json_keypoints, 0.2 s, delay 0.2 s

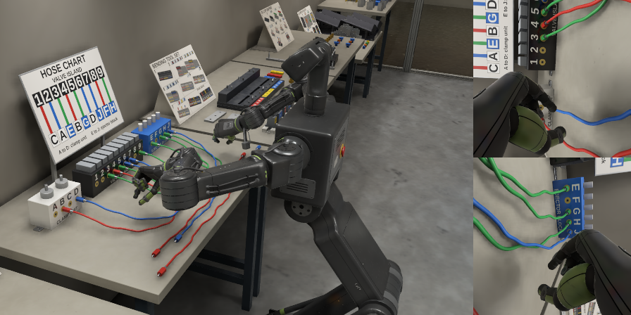R 444 -335 916, 27 -60 -75, 94 34 6, 14, tips 15 27 124, 15 67 125, 7 43 74, -10 40 66, -22 39 59. L 495 229 933, 40 50 -76, -81 58 -5, 13, tips 15 -27 124, 15 -67 125, 7 -44 74, -10 -40 66, -21 -40 60. Base. Camera -299 1544 1804, 31 -85 -43, -93 -36 5
{"right": {"points": [412.0, -262.6, 1006.0, 428.1, -340.8, 914.9, 459.6, -329.4, 916.8], "thumb": [15.0, 26.6, 124.5], "index": [14.8, 66.9, 125.0], "middle": [6.6, 43.3, 74.0], "ring": [-9.8, 40.2, 66.2], "little": [-21.5, 39.3, 59.2]}, "left": {"points": [446.6, 169.2, 1024.6, 481.7, 239.0, 932.0, 508.7, 219.8, 933.7], "thumb": [14.8, -27.0, 123.9], "index": [15.4, -66.7, 125.2], "middle": [6.6, -43.6, 74.2], "ring": [-9.7, -40.4, 65.8], "little": [-21.0, -39.5, 59.5]}, "base": [0.0, 0.0, 0.000]}

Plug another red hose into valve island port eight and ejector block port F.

{"right": {"points": [390.4, -280.2, 990.0, 391.6, -361.4, 900.1, 424.6, -357.3, 903.1], "thumb": [15.1, 26.4, 124.5], "index": [14.5, 67.2, 125.0], "middle": [6.5, 43.3, 74.0], "ring": [-9.9, 40.2, 65.5], "little": [-21.2, 39.2, 58.9]}, "left": {"points": [412.7, 228.0, 1006.8, 427.5, 306.6, 915.8, 459.0, 296.0, 917.9], "thumb": [14.6, -26.8, 123.9], "index": [15.3, -66.9, 125.2], "middle": [6.5, -43.4, 74.4], "little": [-21.3, -39.5, 59.3]}}
